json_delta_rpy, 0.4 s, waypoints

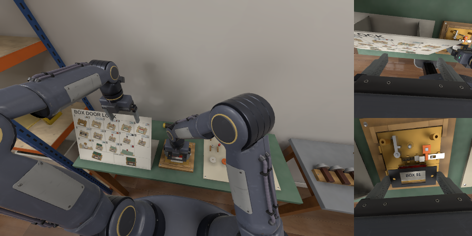R 373 58 927, 0 0 -100, -1 -100 0, 103. L 404 300 1152, 0 0 -100, 0 -100 0, 110. Base. Camera 50 14 1589, 66 10 -74, 14 -99 0

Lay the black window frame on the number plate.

{"right": {"position": {"x": -0.2, "y": -0.4, "z": -5.7}, "rotation": {"roll": 0.2, "pitch": 0.1, "yaw": 0.0}, "grip": 0.85}, "left": {"position": {"x": 0.2, "y": -0.5, "z": 0.0}, "rotation": {"roll": 0.1, "pitch": -0.1, "yaw": 0.0}}}
